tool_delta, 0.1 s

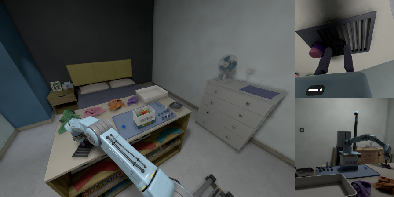R -484 680 481, 0 100 0, 1 0 -100, 34. Base. Camera 728, 0 50 86, 100 0 0

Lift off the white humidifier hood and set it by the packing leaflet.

R520487472500500503482 B500500500
